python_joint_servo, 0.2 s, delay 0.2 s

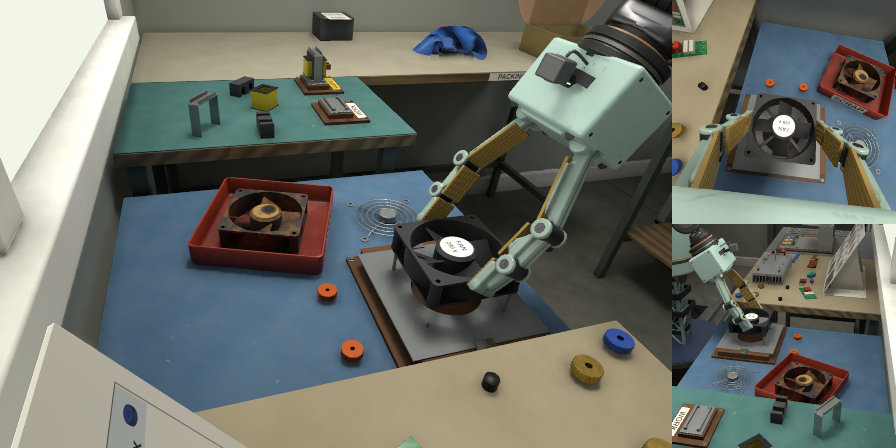R joints -34 57 109 100 27 -153, 630 592 99, -1 54 -84, 100 2 0, 118. Torso joints 162. Camera 266 866 413, 78 -25 -57, -27 -96 6
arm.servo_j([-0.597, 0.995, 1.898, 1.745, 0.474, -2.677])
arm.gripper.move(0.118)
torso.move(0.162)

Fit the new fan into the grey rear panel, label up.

arm.servo_j([-0.598, 0.997, 1.896, 1.744, 0.473, -2.678])
arm.gripper.move(0.113)
